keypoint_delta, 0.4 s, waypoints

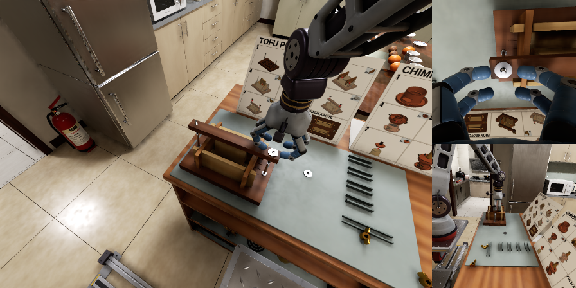R 160 386 297, 0 100 0, -88 0 47, 35, tips 19 -25 131, 18 26 131, -18 24 131, -18 -24 131. Base. Camera 534, 0 78 63, 100 0 0

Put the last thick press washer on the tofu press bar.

R500493500496499502504499498t500500500i500499500m500500500r500500500
